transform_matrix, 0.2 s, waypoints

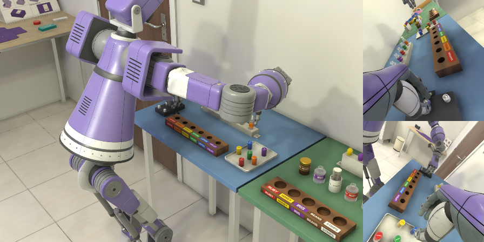R 365 -314 994, 0 0 -100, 10 100 0, 26, tips 15 26 124, 23 67 125, 6 67 125, -10 40 66. L 374 172 855, 0 0 -100, -33 94 0, 6, tips 15 -35 124, 24 -57 126, 6 -55 126, -10 -40 66. Base. Camera -742 -1316 1868, 53 68 -51, 78 -63 -3
right matrix: -0.995 0.096 -0.001 0.365 0.096 0.995 0.002 -0.314 0.001 0.002 -1.000 0.994; gripper: 0.026; thumb: 0.015 0.026 0.124; index: 0.023 0.067 0.125; middle: 0.006 0.067 0.125; ring: -0.010 0.040 0.066
left matrix: -0.943 -0.332 0.002 0.374 -0.332 0.943 -0.001 0.172 -0.002 -0.001 -1.000 0.855; gripper: 0.006; thumb: 0.015 -0.035 0.124; index: 0.024 -0.057 0.126; middle: 0.006 -0.055 0.126; ring: -0.010 -0.040 0.066
base: 0.000 0.000 0.000

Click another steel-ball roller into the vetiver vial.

right thumb: 0.015 0.027 0.124; middle: 0.006 0.068 0.125; ring: -0.010 0.041 0.066
left matrix: -0.943 -0.332 0.002 0.374 -0.332 0.943 -0.001 0.172 -0.002 -0.001 -1.000 0.856; gripper: 0.000; thumb: 0.016 -0.042 0.122; index: 0.023 -0.055 0.125; middle: 0.006 -0.052 0.124; ring: -0.010 -0.040 0.063
